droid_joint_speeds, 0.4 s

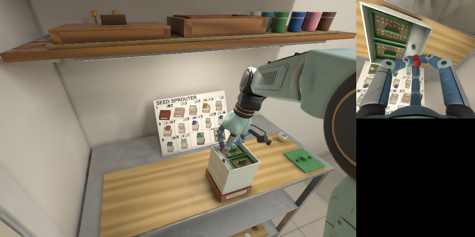R joints 20 6 98 15 68 -104, 426 -100 244, 6 17 -98, 18 97 17, 14, tips 0 -12 146, 15 8 146, -13 8 146. Torso joints 235. Base. Head -16 34. Camera 60 185 662, 80 -23 -56, -28 -96 0

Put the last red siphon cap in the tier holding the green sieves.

[0.02, 0.04, -0.04, -0.01, 0.09, -0.48, 1.00, 0.000, 0.000, 0.000, 0.000, 0.000, 0.000, 0.000, 0.000, 0.000, 0.000, 0.000, 0.000, 0.000, 0.00, 0.00]
